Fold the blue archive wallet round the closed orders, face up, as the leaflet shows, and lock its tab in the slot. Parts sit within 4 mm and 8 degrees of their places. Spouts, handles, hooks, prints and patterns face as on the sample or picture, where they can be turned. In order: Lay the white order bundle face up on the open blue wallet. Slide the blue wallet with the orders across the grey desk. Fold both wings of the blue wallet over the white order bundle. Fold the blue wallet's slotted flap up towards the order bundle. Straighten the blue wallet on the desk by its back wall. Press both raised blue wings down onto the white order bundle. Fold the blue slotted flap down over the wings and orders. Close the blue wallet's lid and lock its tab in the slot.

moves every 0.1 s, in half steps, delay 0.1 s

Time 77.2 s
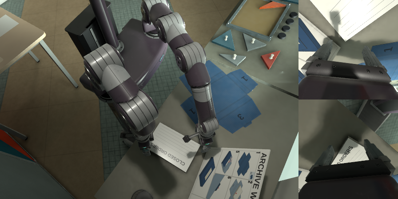C560 R474750319500600500482500598094e484625307 L541749319500600501482499598094e524641363

R504516502 L488516484
L496504498
hold
L500500502
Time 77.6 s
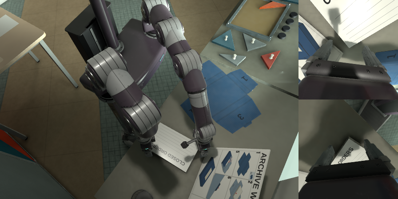C560 R475753319500600500480500598094e485627307 L540752317500600500480500598094e523645362

hold
hold
R500498502
hold
R500496504 L497496506
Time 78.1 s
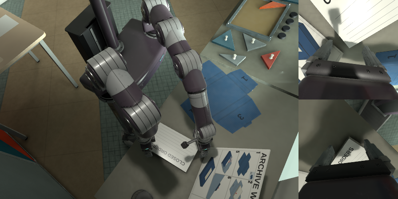C560 R475753319500600500480500598094e485627307 L540752316500600500480500598094e523645362

R499496506 L497494506
hold
hold
hold
R496514504500498500500 L497518508498498500500
